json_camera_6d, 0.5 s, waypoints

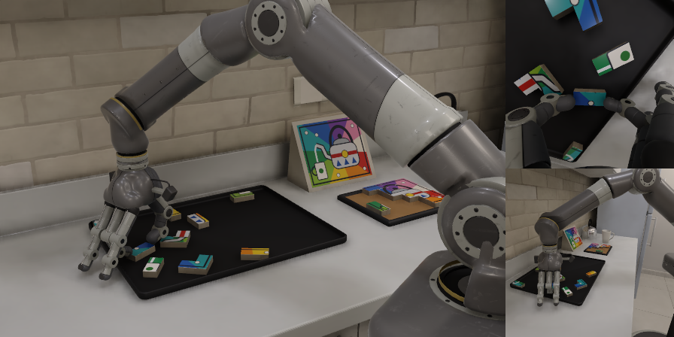R -228 161 1198, 1 95 32, -59 27 -76, 46, tips 0 -36 158, 30 114 165, 0 33 160, -30 114 166. Base. Camera 562, -1 -94 -33
{"arm": {"position": [-0.228, 0.161, 1.198], "rotation": [0.807, 0.181, -0.562, -0.590, 0.271, -0.761], "gripper": 0.046, "thumb": [0.000, -0.036, 0.158], "index": [0.030, 0.114, 0.165], "middle": [0.000, 0.033, 0.160], "ring": [-0.030, 0.114, 0.166]}, "base": [0.000, 0.000, 0.000]}

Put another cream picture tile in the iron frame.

{"arm": {"position": [-0.228, 0.153, 1.195], "rotation": [0.808, 0.181, -0.561, -0.590, 0.271, -0.761], "gripper": 0.031, "thumb": [0.000, -0.034, 0.157], "index": [0.030, 0.109, 0.168], "middle": [0.000, 0.030, 0.159], "ring": [-0.030, 0.117, 0.163]}, "base": [0.000, 0.000, -0.001]}
